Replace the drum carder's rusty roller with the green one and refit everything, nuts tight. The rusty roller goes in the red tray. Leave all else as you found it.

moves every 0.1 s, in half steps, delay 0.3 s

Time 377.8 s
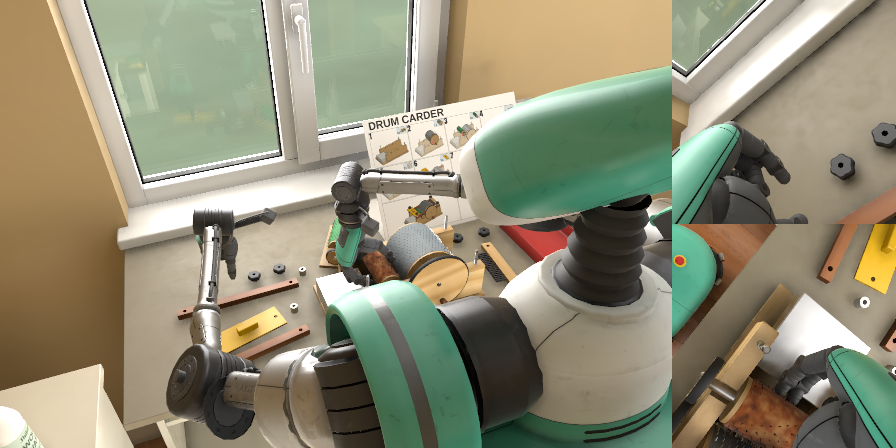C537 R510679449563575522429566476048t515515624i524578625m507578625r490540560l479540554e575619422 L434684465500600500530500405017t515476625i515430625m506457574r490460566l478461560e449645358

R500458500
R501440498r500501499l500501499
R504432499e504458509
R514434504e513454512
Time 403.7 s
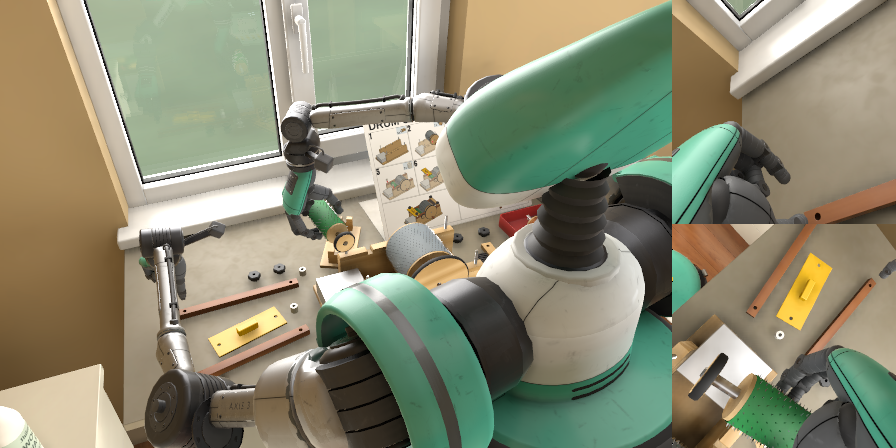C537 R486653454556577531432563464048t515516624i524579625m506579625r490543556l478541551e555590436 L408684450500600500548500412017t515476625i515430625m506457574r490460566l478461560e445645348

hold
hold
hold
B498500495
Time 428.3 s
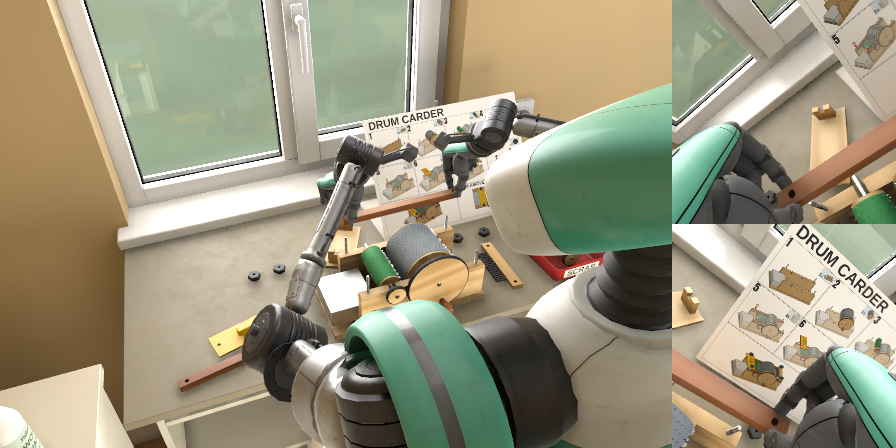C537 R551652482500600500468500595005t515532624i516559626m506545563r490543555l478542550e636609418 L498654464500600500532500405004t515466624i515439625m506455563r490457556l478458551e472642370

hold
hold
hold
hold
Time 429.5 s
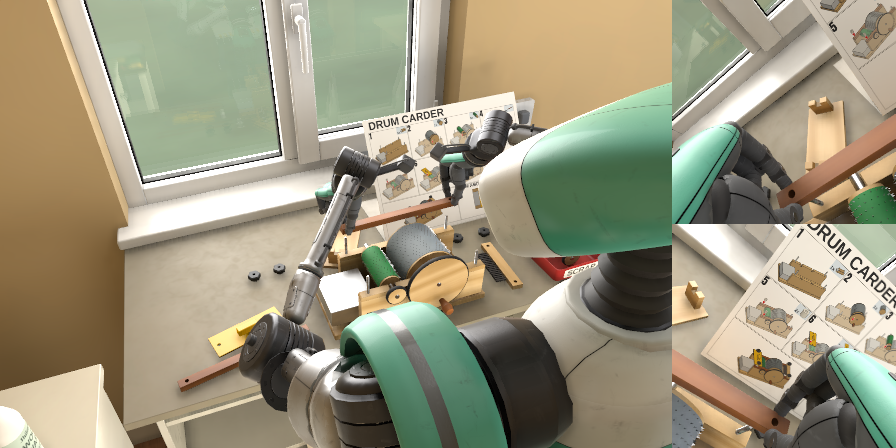C537 R551659482500600500467500595005t515532624i516559626m506545563r490543555l478542550e636611418 L498661463500600500532500405004t515466624i515439625m506455563r490457556l478458551e472645368

hold
hold
R496504499 L499504502
R494506498500502500500 L497506505500502500500
R494506498500504500500 L496506507500504500500
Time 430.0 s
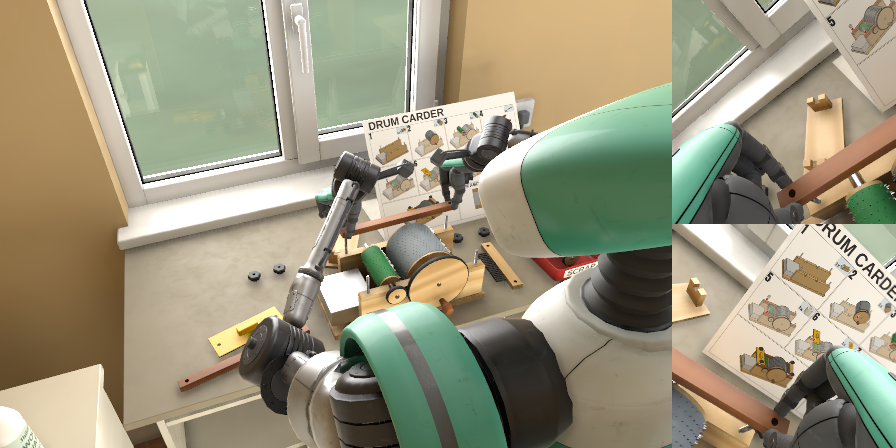C537 R551660482500600500467500595005t515532624i516559626m506545563r490543555l478542550e636612418 L498661463500600500533500405004t516466624i516439625m506455563r490457556l478458551e472645368

R493506500 L497506505
R493506500500502500500 L497506505500502500500
R496508499 L498506503
R497510498 L499506502
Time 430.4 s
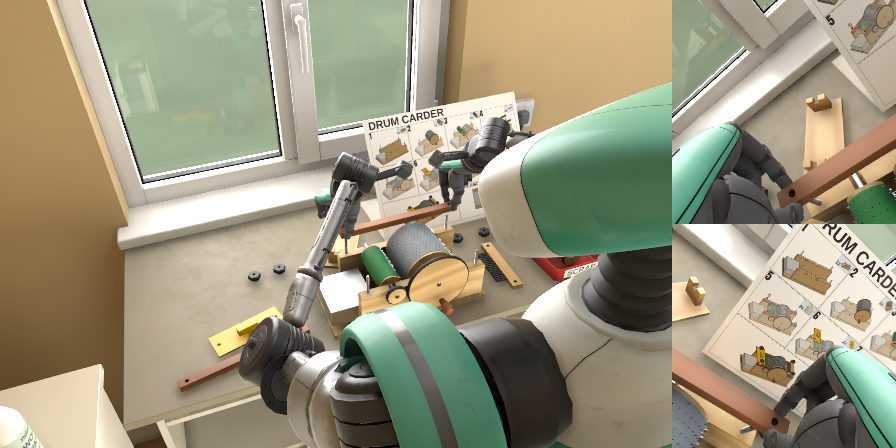C537 R550661482500600500469500595005t515532624i516559626m506545563r490543555l478542550e635612418 L497662464500600500531500405004t516466624i516439625m506455563r490457556l478458551e472645368

R497510498 L500510500
R497510498 L500512500
R497512498 L500512500
R498512499 L501512498
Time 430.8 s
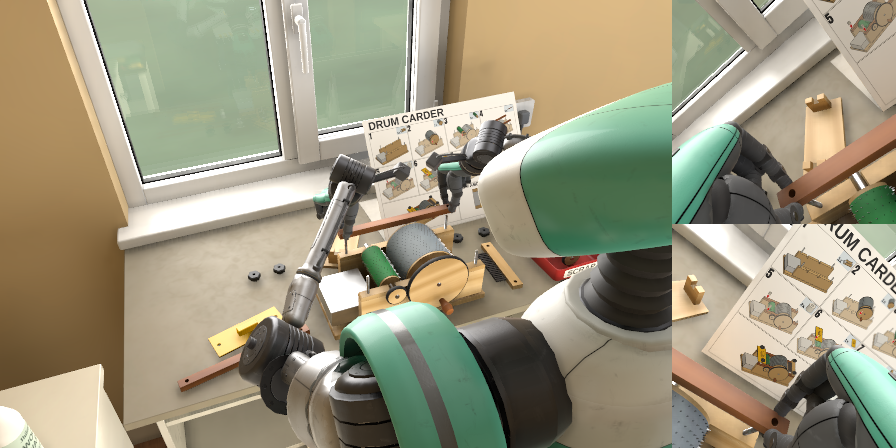C537 R550663482500600500470500595005t515532624i516559626m506545563r490543555l478542550e634613418 L496664465500600500530500405004t515466624i516439625m506455563r490457556l478458551e472645368

R498512499 L500512500
R498512499 L500510500
R498512499 L500510500
R498510499 L500510500
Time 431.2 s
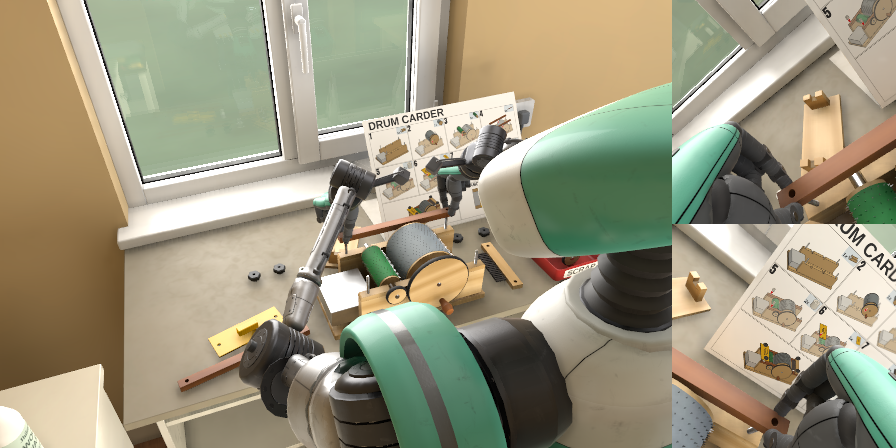C537 R550665482500600500470500595005t515532624i516559626m506545563r490543555l478542550e634614418 L496667465500600500530500405004t515466624i516439625m506455563r490457556l478458551e472646367

R498510499 L501512498
R498512499 L501512498
R498512499 L500512500
R498510499 L500512500
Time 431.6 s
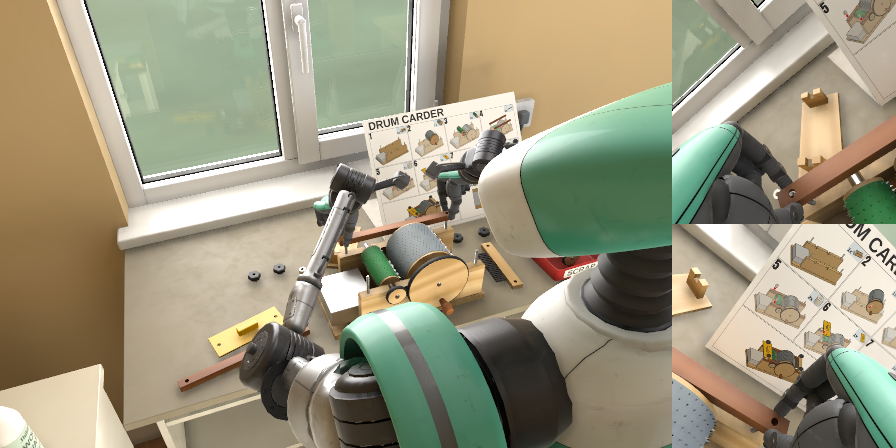C537 R550667482500600500470500595005t515532624i516559626m506545563r490543555l478542550e634615418 L496668465500600500530500405004t515466624i516439625m506455563r490457556l478458551e472647366

R497510501 L500510500
R497510501 L500510500
R498510499 L500510500
R498510499 L500510500
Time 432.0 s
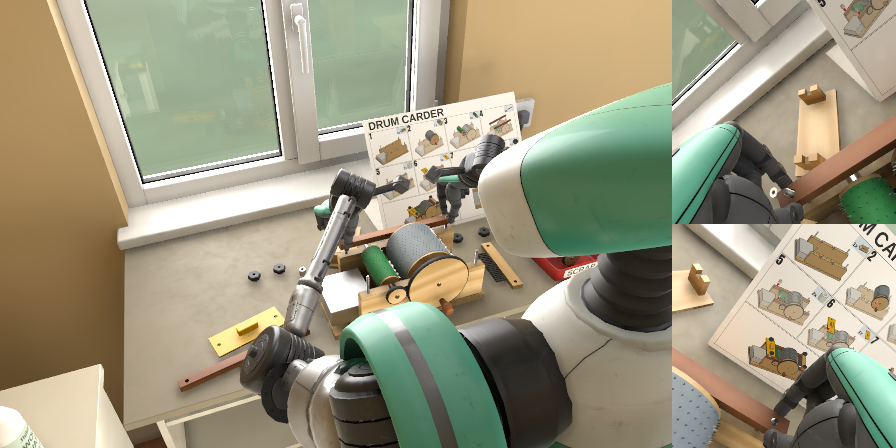C537 R550670482500600500470500595005t515532624i516559626m506545563r490543555l478542550e634616418 L496671465500600500530500405004t515466624i516439625m506455563r490457556l478458551e472648366

R498512499 L500512500
R498512499 L500512500
R498510499 L500510500
R498510499e499496502 L501510498
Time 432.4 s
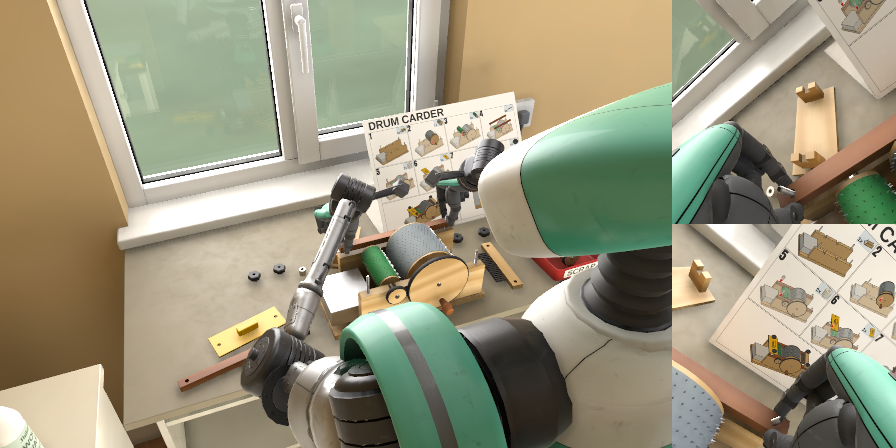C537 R550672482500600500470500595005t515532624i516559626m506545563r490543555l478542550e634617418 L496673465500600500530500405004t516466624i516439625m506455563r490457556l478458551e472649365

R498508499 L501512498
R498506499
hold
hold
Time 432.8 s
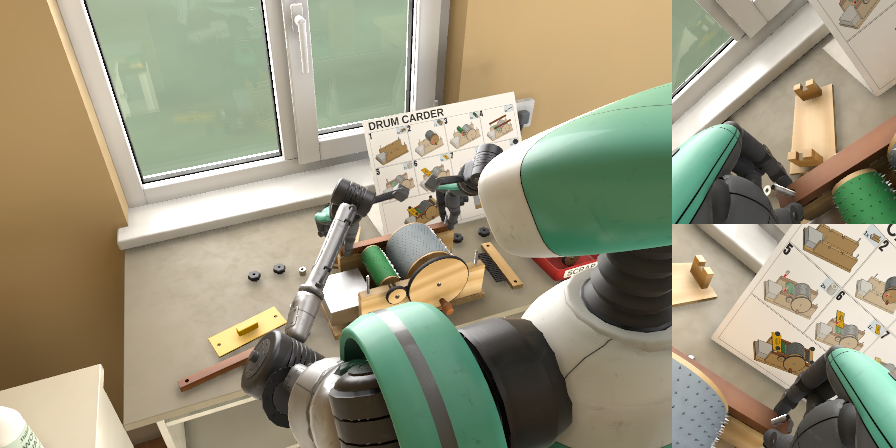C537 R550674482500600500470500595005t515532624i516559626m506545563r490543555l478542550e634617418 L496675465500600500530500405004t516466624i516439625m506455563r490457556l478458551e472650365

R498504499t502510497i502490497 L500502500t502490497i501509497
R496502499t500501500i500499500 L501500498t500499500i500500501
Rt500499500i500501500 Lt500501500i500499500
Rt501499500i500501500 Lt500502500i500499500
Rt501498500i500502500 Lt500502500i500499499
Rt501498500i500503500 Lt500503500i500498500
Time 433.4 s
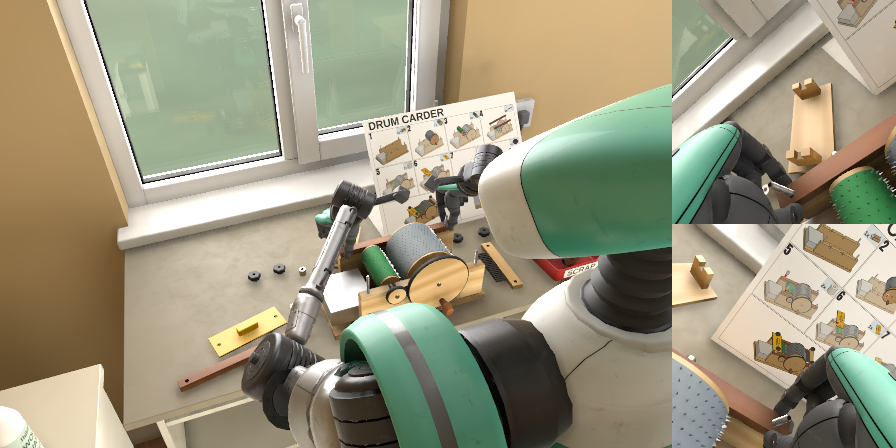C537 R549674482500600500470500595008t515529624i516560626m506545563r490543555l478542550e633617418 L497676465500600500530500405006t515467624i515436626m506455563r490457556l478458551e472650365

R501498498t500493500i499509500m500498503r500498504l500499503 Lt500507500i500494500m500501504r500500503l500502503
Rt499495500m500499503r500499503 Lr500501504l500501503
Rt500498500m500499507r500498507l501498506 Li500497500m500502508r500502507l501502506 E501500
Rr500499504l501499503 Lt500502500m500501507l501500503 E514502
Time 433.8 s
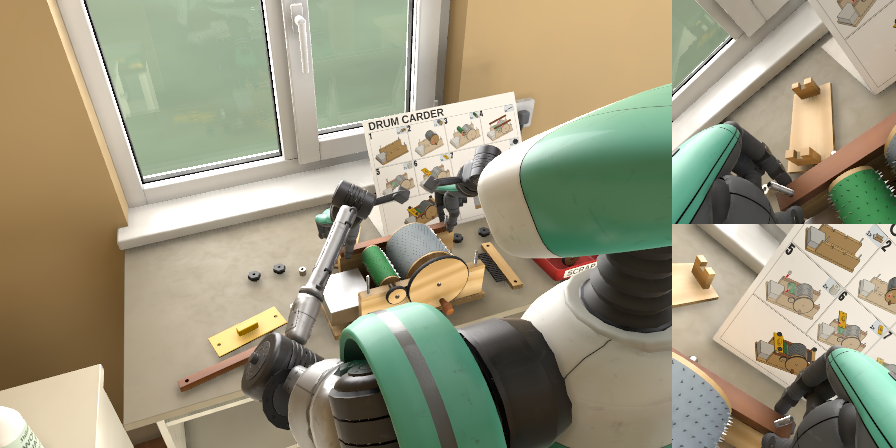C537 R549674482500600500470500595013t516526624i515564626m506545564r490542556l478541551e633617418 L497676465500600500530500405011t515471624i515433626m506455564r490457557l478458551e472650365

Rt500501500 Lm500500506r500499503l500500503 E539506
Rm500500502r500500502l500500502 Lm500500502r500500502l500500502 E563510
Ri500499499m500500502l500500503 Lm500499502r500500502 E570511
Rm500500502r500500502l500500502 E555508
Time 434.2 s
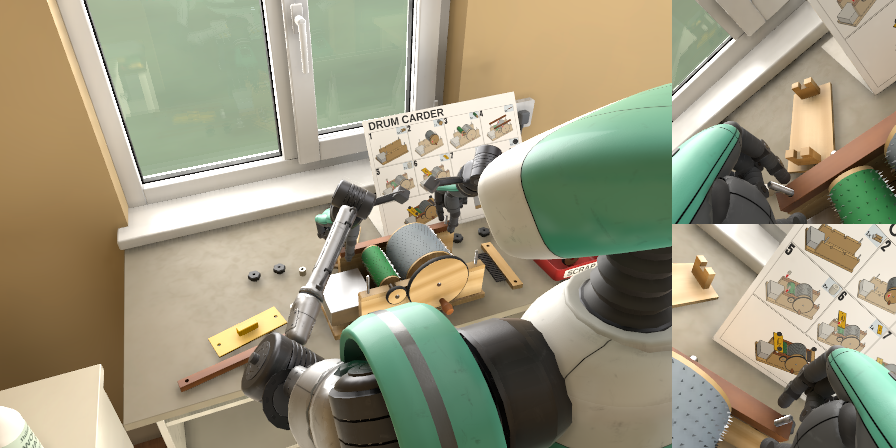C537 R549674482500600500470500595017t515524624i515570626m507543570r490541562l478540556e633617418 L497676465500600500530500405016t515475624i515430626m506457572r490459563l478460556e472650365

Rm500500502r500500502l501500502 Lr500501501l501500501
Rm500500502r500500502 Lr500501501
Ll500501501
Ll500501501
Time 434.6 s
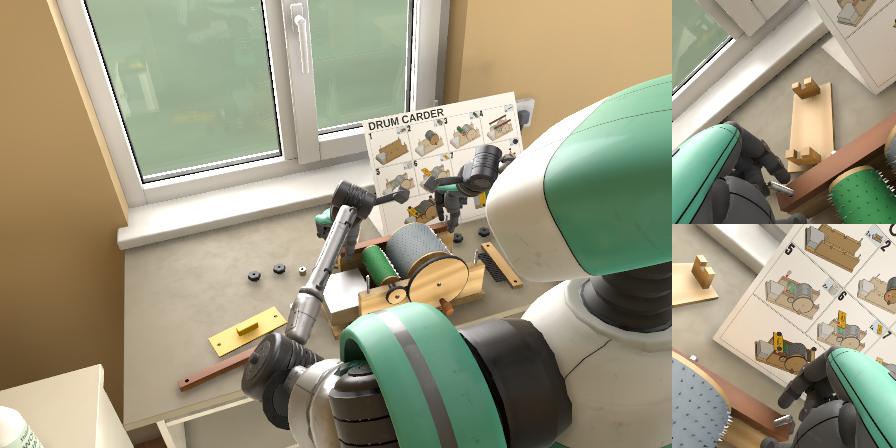C537 R549674482500600500470500595017t515524624i515569625m507543572r490540564l478539559e633617418 L497676465500600500530500405017t515475624i515430626m507456574r490459565l478460558e472650365

hold
hold
L500484500
L500468500
L500452500
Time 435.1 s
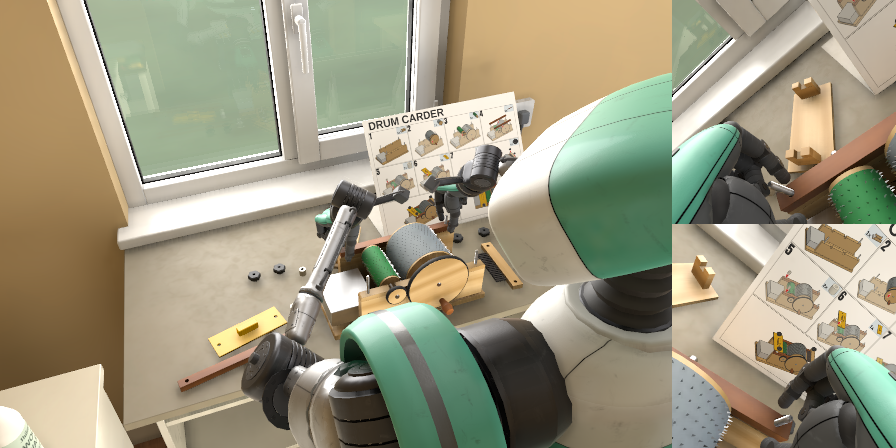C537 R549674482500600500470500595017t515524624i515569625m507543574r490541566l479539560e633617418 L497676465500600500530500405017t515475624i515430626m507456574r490460566l479461560e472650365

L499446498
L492454493
L485470487
L470488475500498500500e473498481
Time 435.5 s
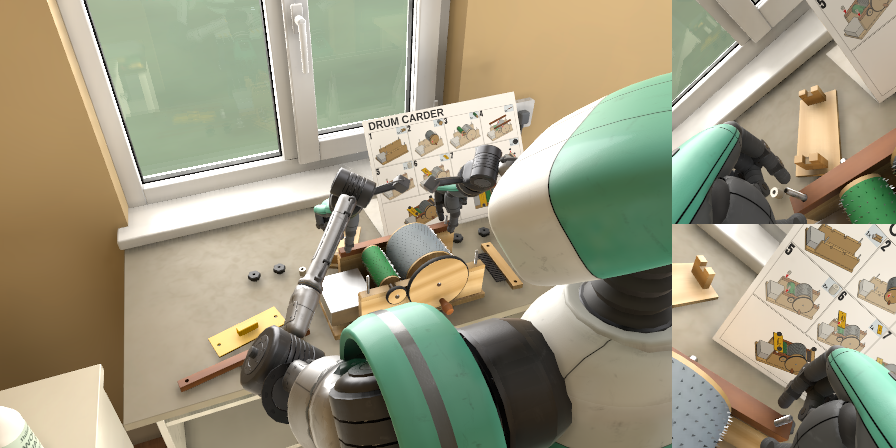C537 R549674482500600500470500595017t515524624i515569625m507543574r490541566l479539560e633617418 L496665464500600500531500405017t515475624i515430626m507456574r490460566l479461560e472647367

L456502466500496500500
L442514454499496498500
L432522444499496498500
L425528439500494500500
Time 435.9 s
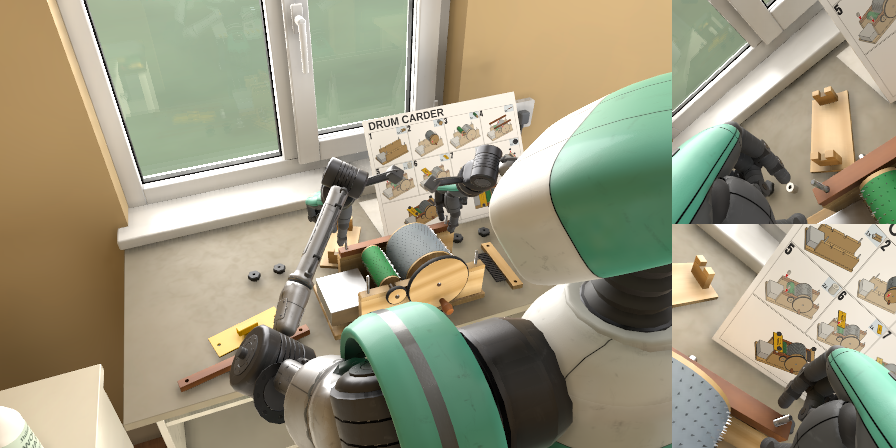C537 R549674482500600500470500595017t515524624i515569625m507543574r490541566l479539560e633617418 L489664458500600500532500405017t515475624i515430626m507456574r490460566l479461560e467647363

L423530436500494500500
L423530436498494501500
L423528436498496501500
L423530436500496500500
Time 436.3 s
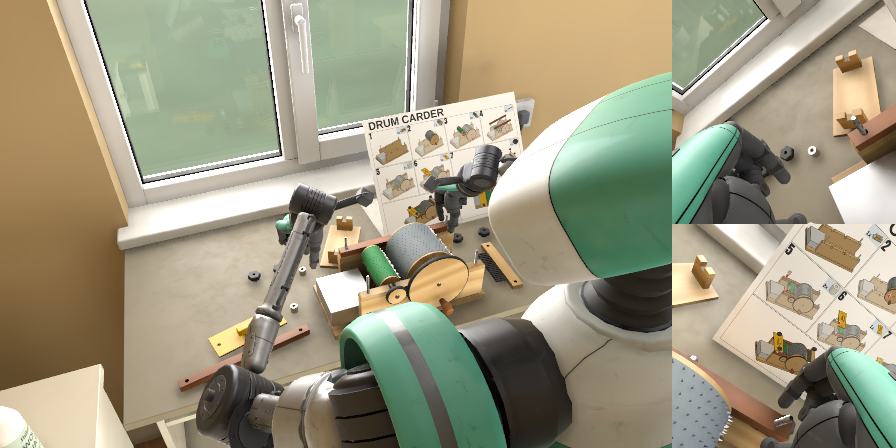C537 R549674482500600500470500595017t515524624i515569625m507543574r490541566l479539560e633617418 L472670445500600500536500407017t515475624i515430626m507456574r490460566l479461560e457651348

L421530437500494500500
L421528437497494500500e463478420
L423528436497494500500
L423530436500494500500
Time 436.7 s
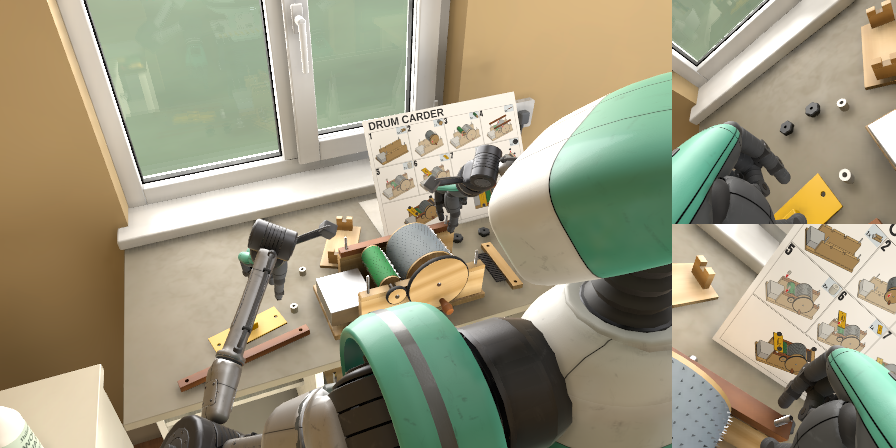C537 R549674482500600500470500595017t515524624i515569625m507543574r490541566l479539560e633617418 L457676433500600501539501408017t515475624i515430626m507456574r490460566l479461560e448650329

L423530436500494500500
L423528436
L422528439500496500500
L428528442500494500500
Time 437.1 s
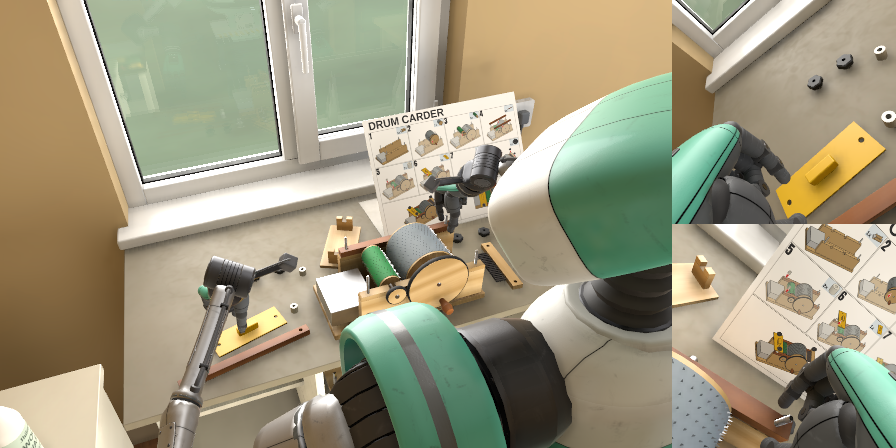C537 R549674482500600500470500595017t515524624i515569625m507543574r490541566l479539560e633617418 L440682419500600500543500410017t515475624i515430626m507456574r490460566l479461560e442643312

L433526446500494500500
L445520454498496501500
L458516465
L472510476500498500500
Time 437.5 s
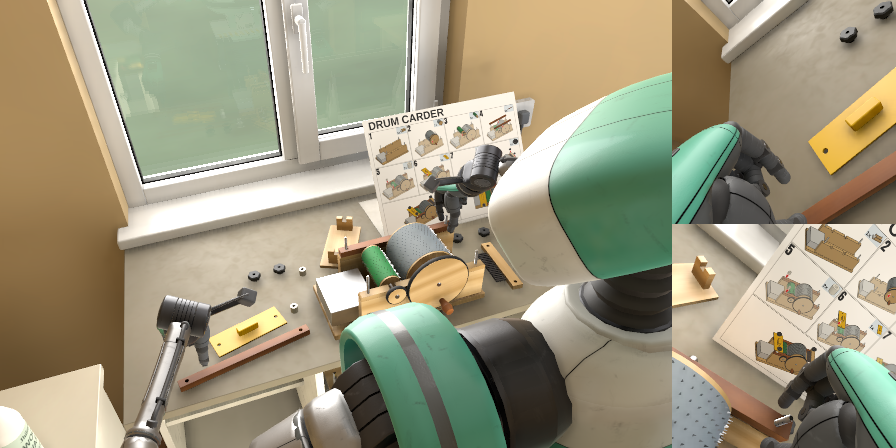C537 R549674482500600500470500595017t515524624i515569625m507543574r490541566l479539560e633617418 L422689405500600500547500412017t515475624i515430626m507456574r490460566l479461560e439634299

L482506483
L491504492
hold
hold
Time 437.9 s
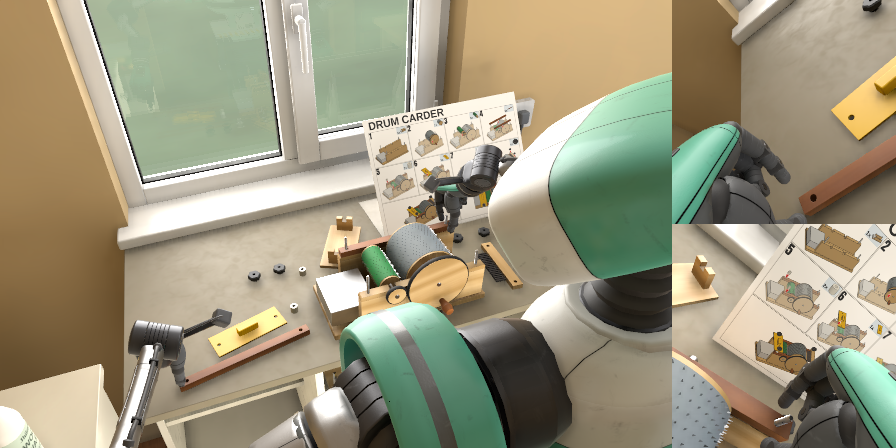C537 R549674482500600500470500595017t515524624i515569625m507543574r490541566l479539560e633617418 L417691400500600500548500412017t515475624i515430626m507456574r490460566l479461560e439631295

L500498500
R500498500
R500486500
R500470500
R500454500
R497444500
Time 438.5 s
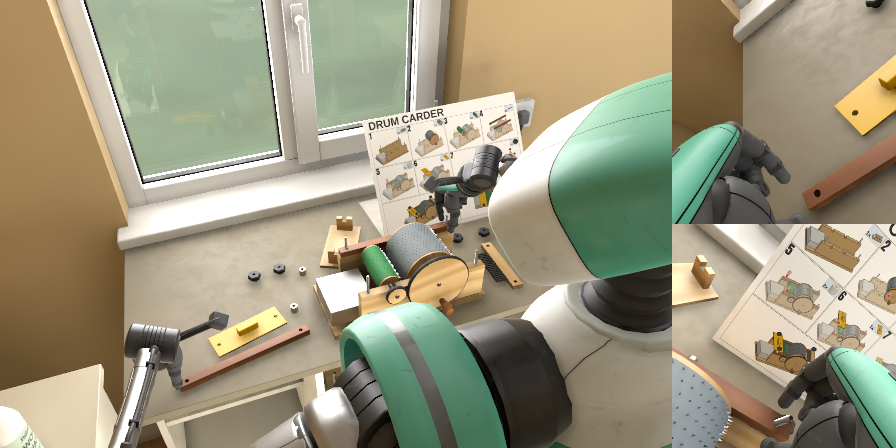C537 R549674482500600500470500595017t515524624i515569625m507543574r490541566l479539560e633616418 L416691400500600500548500412017t515475624i515430626m507456574r490460566l479461560e439631295

R492448496
R483454491500498500500
R466466478
R449476466500496500500
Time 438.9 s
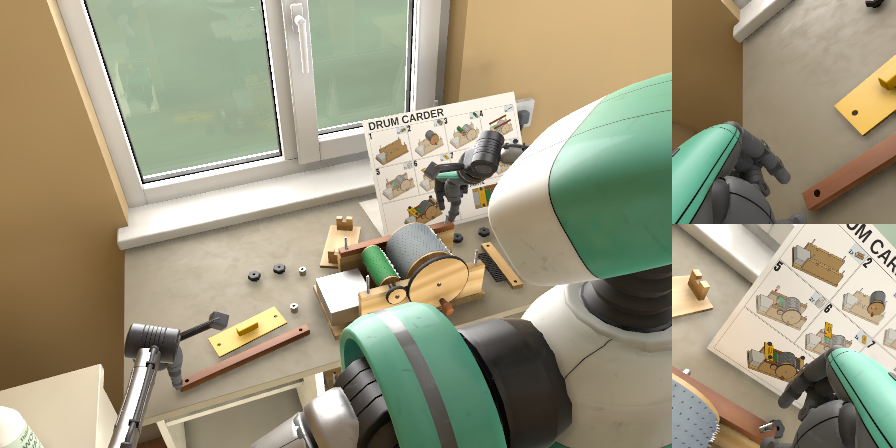C537 R549664482500600500470500595017t515524624i515569625m507543574r490541566l479539560e633613419 L416691400500600500548500412017t515475624i515430626m507456574r490460566l479461560e439631295

R433482458500496500500e463488511
R422488451500496500500 L500500500
R416494446500494500500
R414498448
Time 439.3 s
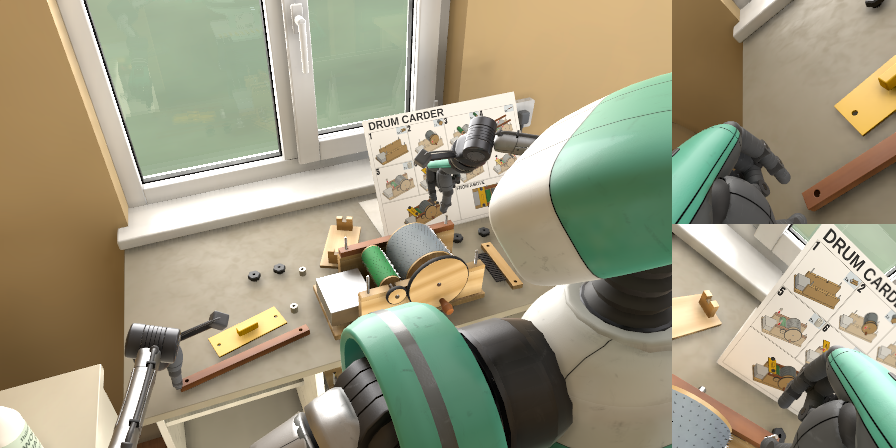C537 R540657476500600500468500595017t515524624i515569625m507543574r490541566l479539560e628611420 L416691400500600500548500412017t515475624i515430626m507456574r490460566l479461560e439631295

R414498448500496500500e432498507
R416500446500494500500e432494504
R416500446500494500500
R416502446500494500500
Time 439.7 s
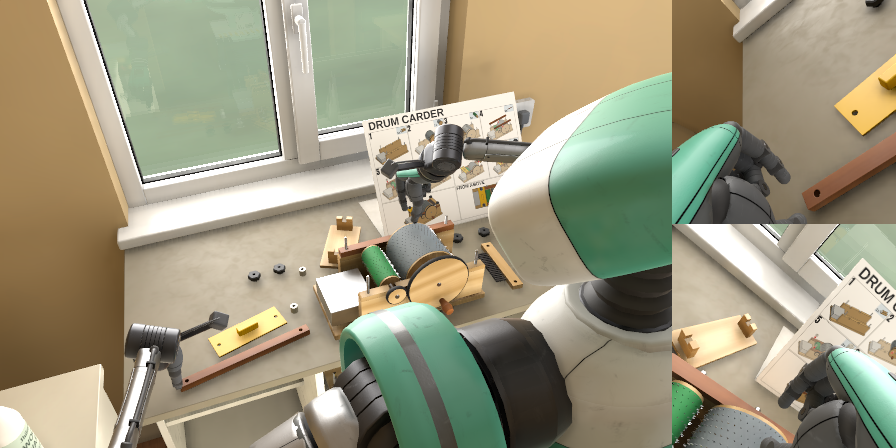C537 R520656463500600500464500593017t515524624i515569625m507543574r490541566l479539560e614611422 L416691400500600500548500412017t515475624i515430626m507456574r490460566l479461560e439631295

R416506446500496500500
R416510446500496500500e426504486
R417518448500494500500e425502482
R418524449501494502500e427506478
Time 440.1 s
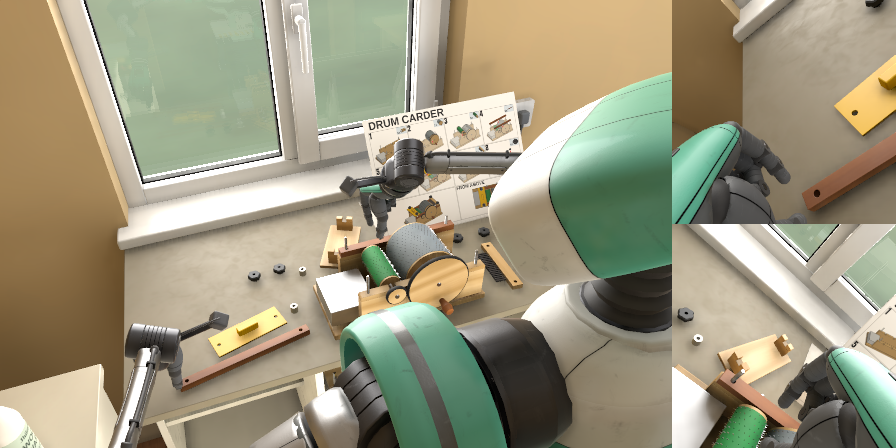C537 R504656452500600500461500592017t515524624i515569625m507543574r490541566l479539560e598611422 L416691400500600500548500412017t515475624i515430626m507456574r490460566l479461560e439631295

R425536452501496502500
R430546455500496500500
R439558461500494500500
R450568468501494502500
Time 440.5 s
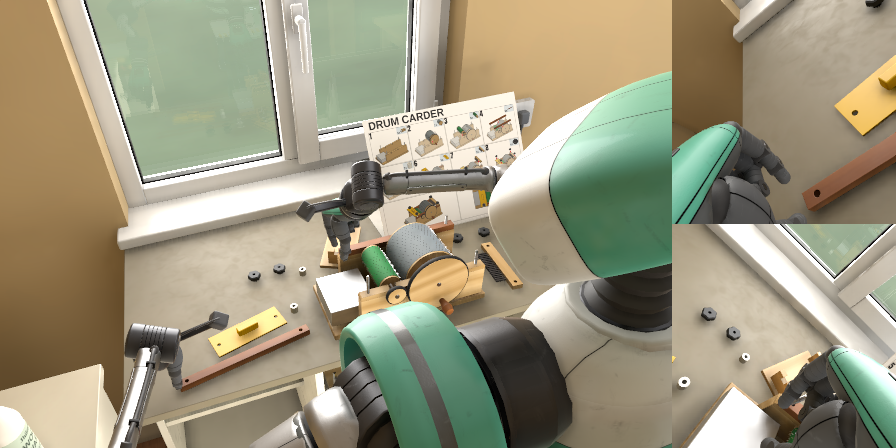C537 R486661441500600500457500590017t515524624i515569625m507543574r490541566l479539560e582613417 L416691400500600500548500412017t515475624i515430626m507456574r490460566l479461560e439631295

R466576476501496502500
R478576484501496502500
R488566491501496502500e487540480
R496552495e493534485
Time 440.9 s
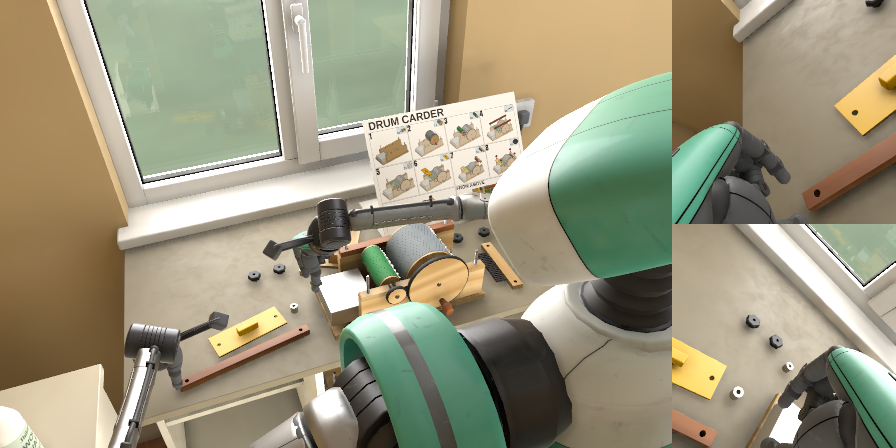C537 R473675432501600500454501589017t515524624i515569625m507543574r490541566l479539560e571620410 L416691400500600500548500412017t515475624i515430626m507456574r490460566l479461560e439631295

R499534498500498500500
R500520500
R502510499
hold
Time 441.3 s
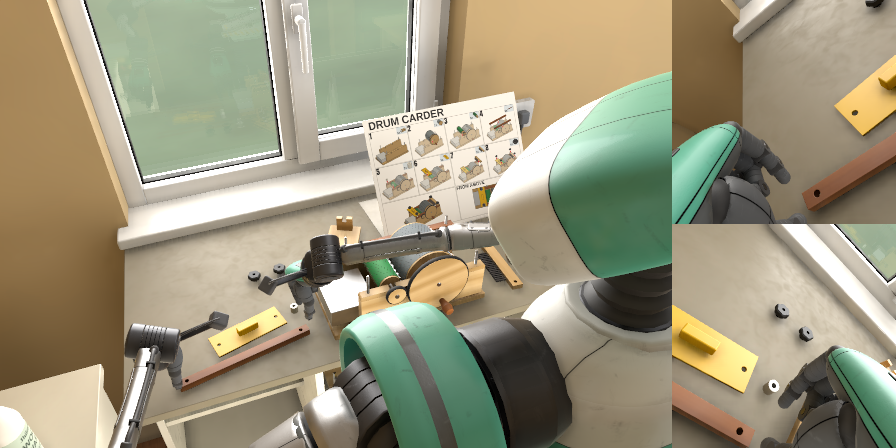C537 R471688431500600500452500588017t515524624i515569625m507543574r490541566l479539560e569627406 L416691400500600500548500412017t515475624i515430626m507456574r490460566l479461560e439631295

hold
hold
R491506489500502500500 L508506504500502500500
R484514477500504500500 L516516508500504500500
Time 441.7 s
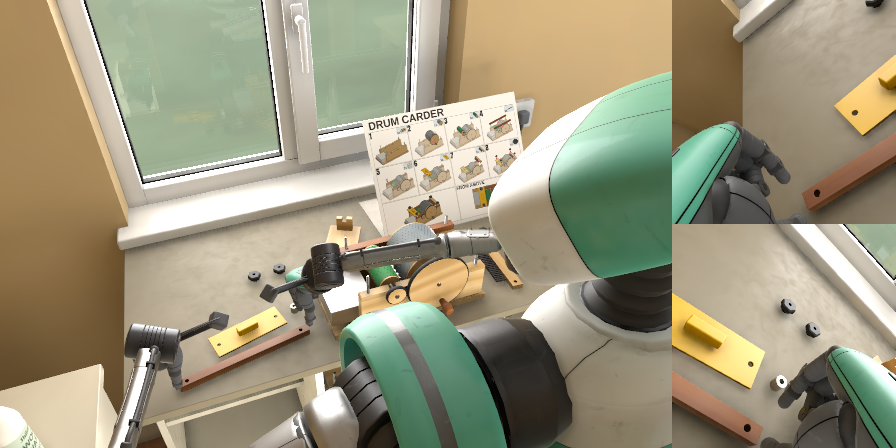C537 R471690430500600500452500588017t515524624i515569625m507543574r490541566l479539560e569627406 L416691400500600500548500412017t515475624i515430626m507456574r490460566l479461560e439631295

R484522477500506500500e482520476 L513524507500504500500
R491528485e487528477 L506526505500504500500
R497528492 L504524502
R500522497 L503518500
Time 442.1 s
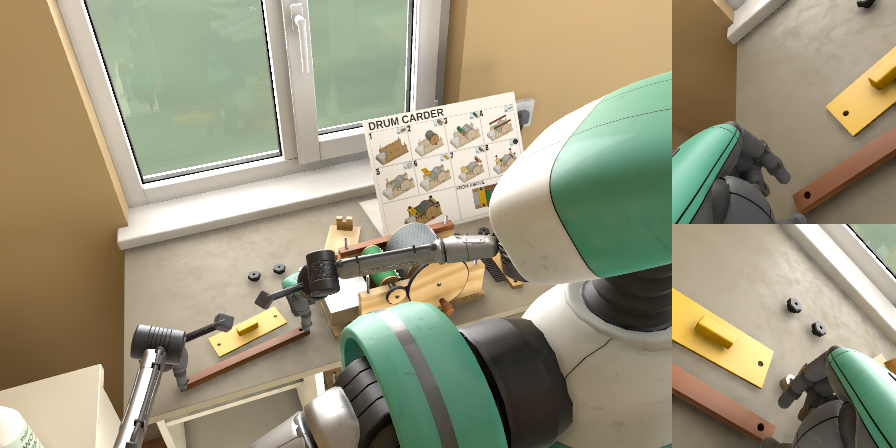C537 R468692427500600500454500589017t515524624i515569625m507543574r490541566l479539560e565629402 L419695401500600500546500411017t515475624i515430626m507456574r490460566l479461560e440633296

R503512500 L502512499
hold
R500500500
hold
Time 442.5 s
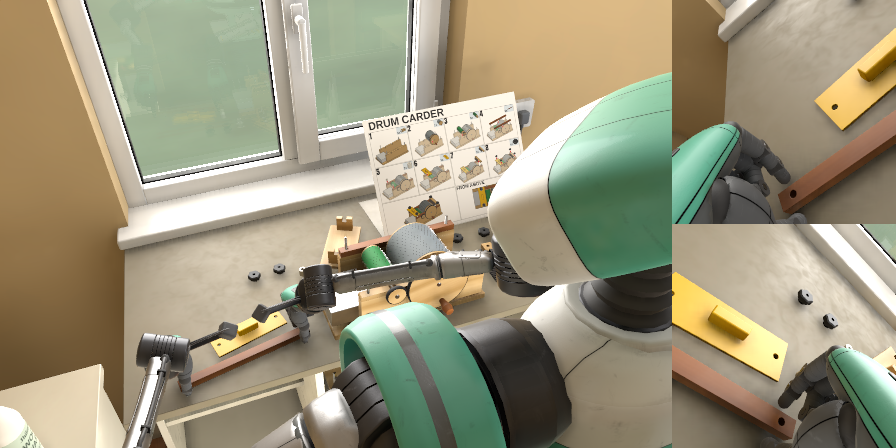C537 R468697426500600499455501589017t515524624i515569625m507543574r490541566l479539560e564633400 L419699401500600500545500411017t515475624i515430626m507456574r490460566l479461560e441635297

Rt500503500i500498500 Lt500498500i499503500
Rt500505500i500496500 Lt500496500i499505500
Rt500505500 Li500506500
Rt500505500i500496500 Lt500496500i501506500
Rt500504500i500496500 Lt500497500i501506500
Rt499504500i500496500 Lt500497500i501506500
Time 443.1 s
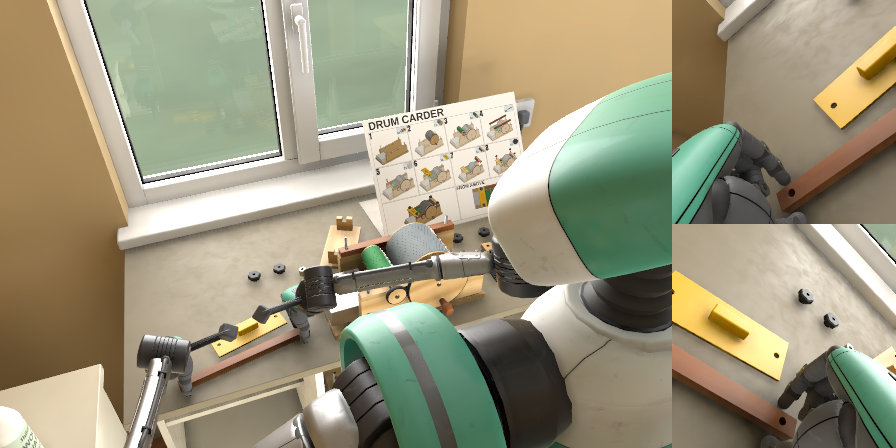C537 R468697426500600500455500589012t515528624i515567625m507543574r490541566l479539560e564633400 L419699401500600500545500411013t515473624i515433626m507456574r490460566l479461560e441635297

Rt500504500i501496500 Lt500497500i500506500
Rt500501500i500499500 Lt500497499i500505498
Rt501508498i501493498m500500499r500500499l500500499 Lt501489497i502512496m500500498r500499498l500499498
Rt501515495i502486495m500500497r500500497l500500497 Lt502482494i503518493m500500497r500500497l501500497
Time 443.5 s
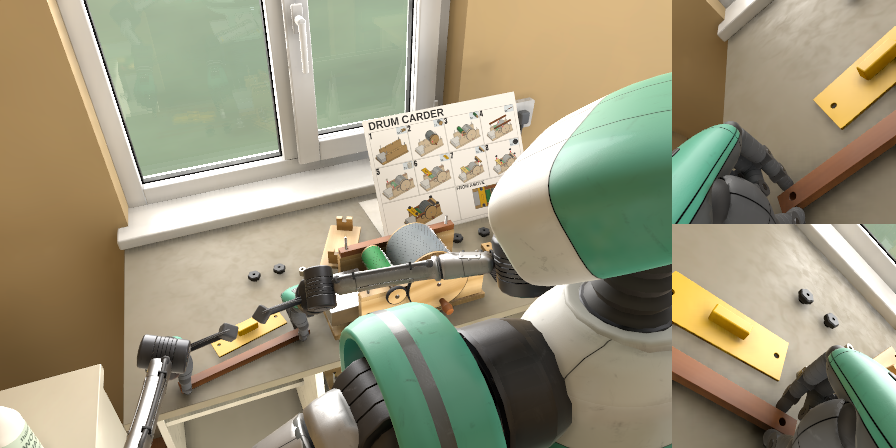C537 R468697426500600500455500589006t515532625i515563625m507543574r490541566l479539560e564633400 L419699401500600500545500411007t515470624i516440626m507456574r490460566l479461560e441635297

Rt502520493i503481493 Lt502480493i503518492m500500497r500500497l501499497
Rm500500497r500500497l501500497 Lt502479493i504519492m500500497r500500497l501499498
Rt502519493i503481493m500500497r500500497l501501498 Lm500500497r500500497l500500498
Rm500500497l501501498 Lt502480494m500500497r500500497l500500498
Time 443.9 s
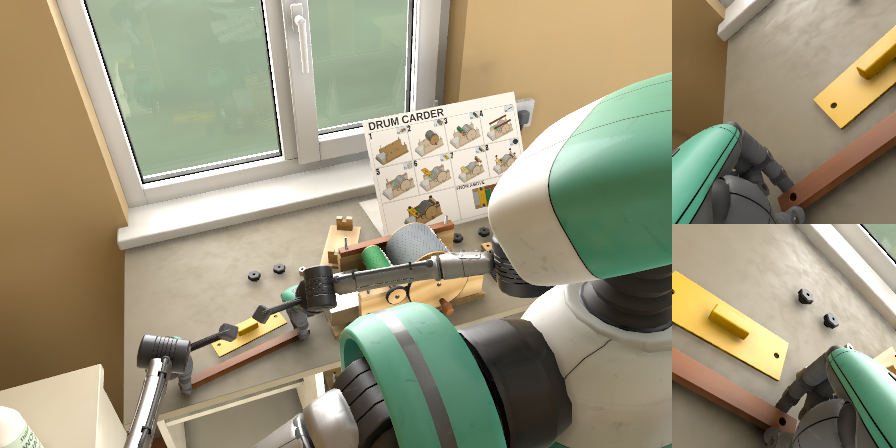C537 R468697426500600500455500589003t515534624i515562625m507543571r490540563l479539557e564633400 L419699401500600500545500411005t515469624i516441625m507456572r490460563l479461557e441635297

Rm500500497r500500497l500500498 Li501520492m500500497r500500497l500500498
E498501
Rm500500497r500501497l500500498 Lm500500497r500499497l500499498 E481503
E452507
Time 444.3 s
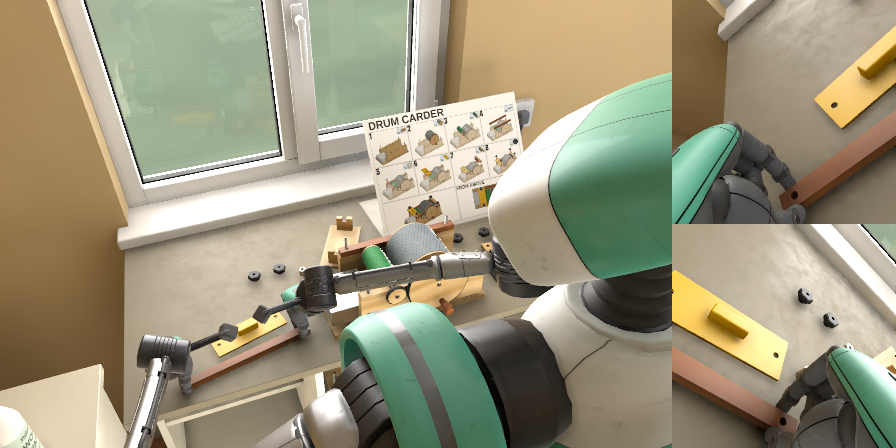C537 R468697426500600500455500589003t515535624i515562625m507543567r490540560l479540554e565633400 L419699401500600500545500411005t517468624i518441626m507456567r490460559l479460554e441635297

Rm500500497l500501498 Lt501481493m500500497l500499498 E418512
Rt503519493m500501498r499501498 Lr499499499 E395515
E389516
E402514
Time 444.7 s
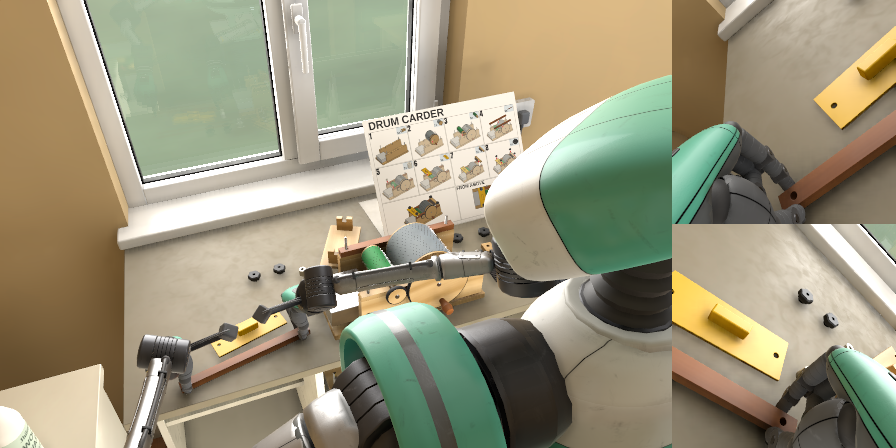C537 R468697426500600500455500589003t515535624i515562625m507544565r490541557l479540552e564633400 L419699401500600500545500411004t516468624i517441626m507456565r490459557l478459552e441635297

Rm500501499r500501499l500501499 Lm500499499r500498499 E433510
hold
hold
hold
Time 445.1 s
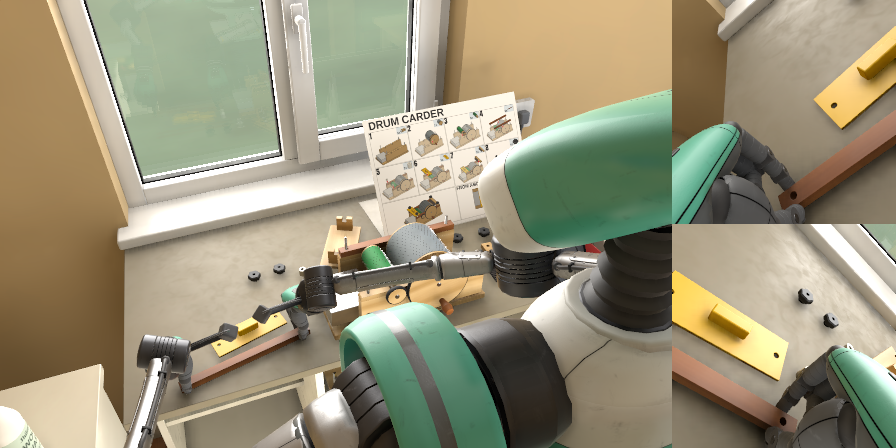C537 R468697426500600500455500589003t515535624i515562625m507545563r490542556l478541551e564633400 L419699401500600500545500411004t516468624i517441626m507456563r490458556l478459551e441635297

hold
hold
hold
hold
Le506512500
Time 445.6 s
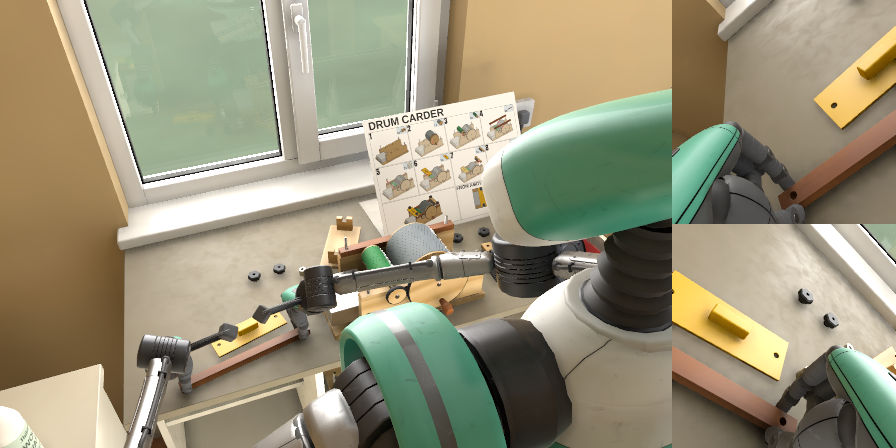C537 R468697426500600500455500589004t515535624i515562625m507545563r490543555l478542551e564633400 L419699401500600500545500411005t516468624i517441626m507455563r490457556l478459551e441635297

Le521538498
Le532556498
Le536560504
L501500498e540558507
Le542556512
